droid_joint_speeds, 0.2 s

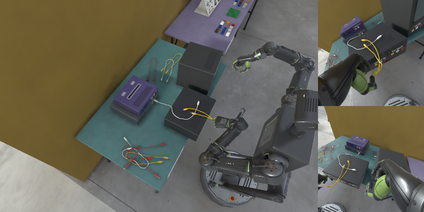R joints 62 96 -35 119 107 -69 37, 383 -334 416, -1 43 -90, 100 0 -1, 11, tips 18 29 106, 18 66 108, 6 43 74, -10 40 66, -21 39 60. L joints 58 12 -84 127 25 -106 102, 333 -57 169, -3 -18 -98, -100 -1 4, 11, tips 17 -29 107, 17 -65 108, 6 -43 74, -10 -41 66, -22 -39 59. Torso joints 454. Base. Camera 404 654 1391, 26 -44 -86, -86 -51 0

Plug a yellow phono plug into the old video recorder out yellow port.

[0.00, 0.00, 0.00, 0.00, 0.00, 0.00, 0.00, 0.89, 0.000, 0.000, 0.000, 0.000, 0.000, 0.000, 0.000, 0.000, 0.000, 0.000, 0.000, 0.000, 0.000, 0.000, 0.000, 0.37, -0.04, 0.00, 0.08, 0.40, -0.07, 0.22, 0.89, 0.000, 0.000, 0.000, 0.000, 0.000, 0.000, 0.000, 0.000, 0.000, 0.000, 0.000, 0.000, 0.000, 0.000, 0.000, 0.000, 0.000, 0.000, 0.00]
